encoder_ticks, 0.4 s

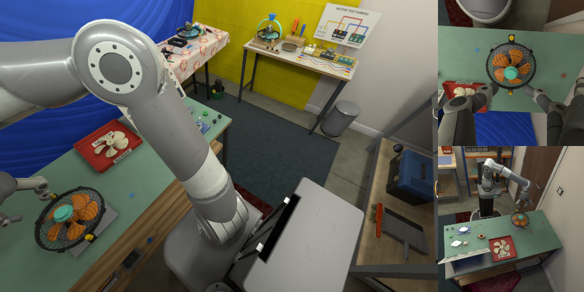R joints 12 26 67 97 -56 82 -54, 491 328 295, 14 1 -99, -5 100 0, 50, tips 0 -38 176, 30 124 157, 0 35 178, -30 125 157. Torso joints 718. Base. Camera -14 100 778, 37 -46 -81, -78 -63 0
2186,2341,2814,3157,1414,2981,1436,50,0,-38,176,30,124,157,0,35,178,-30,125,157,718,0,0,2048

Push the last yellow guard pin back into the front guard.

done
